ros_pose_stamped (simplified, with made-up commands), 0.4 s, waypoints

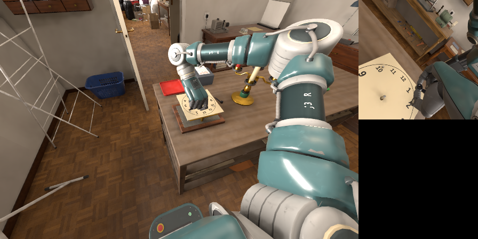R 458 -233 977, 0 0 -100, -96 -27 0, 3, tips 18 33 106, 19 58 108, 6 45 63, -10 44 56, -22 42 51. Base. Head -20 50. Camera 126 -30 1354, 60 -22 -77, -34 -94 0
pose: {position: {x: 0.4581, y: -0.2332, z: 0.9766}, orientation: {x: -0.797, y: 0.604, z: 0.000, w: 0.003}}
gripper: {position: 0.0035}
thumb: {thumb_x: 0.0176, thumb_y: 0.0334, thumb_z: 0.1064}
index: {index_x: 0.0187, index_y: 0.0585, index_z: 0.1082}
middle: {middle_x: 0.0062, middle_y: 0.0452, middle_z: 0.0627}
ring: {ring_x: -0.0099, ring_y: 0.0436, ring_z: 0.0557}
little: {little_x: -0.0221, little_y: 0.0419, little_z: 0.0509}
base: {forward: 0.0000, left: 0.0000, turn_left: 0.000}
head: {pan: -0.348, tilt: 0.874}

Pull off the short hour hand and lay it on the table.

pose: {position: {x: 0.3711, y: -0.1716, z: 0.9449}, orientation: {x: -0.915, y: 0.403, z: 0.001, w: 0.002}}
gripper: {position: 0.0000}
thumb: {thumb_x: 0.0190, thumb_y: 0.0390, thumb_z: 0.1039}
index: {index_x: 0.0199, index_y: 0.0515, index_z: 0.1042}
middle: {middle_x: 0.0062, middle_y: 0.0452, middle_z: 0.0628}
ring: {ring_x: -0.0108, ring_y: 0.0436, ring_z: 0.0547}
little: {little_x: -0.0217, little_y: 0.0418, little_z: 0.0509}
